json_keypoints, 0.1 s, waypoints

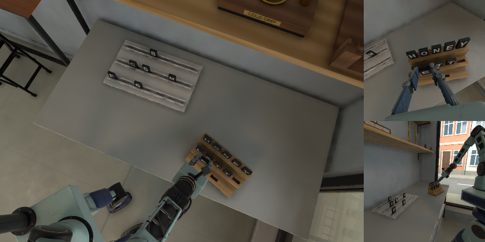R 553 -2 189, 60 24 -77, 36 -93 -1, 35. Base. Camera 408 -64 1147, 16 24 -96, 86 -51 1
{"arm": {"points": [481.8, -31.2, 281.2, 543.3, 23.1, 189.5, 563.2, -27.8, 189.0]}, "base": [0.0, 0.0, 0.000]}

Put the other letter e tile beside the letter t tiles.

{"arm": {"points": [505.7, -107.2, 269.8, 568.8, -56.8, 178.2, 585.6, -99.4, 177.8]}, "base": [-0.3, -0.2, 0.000]}
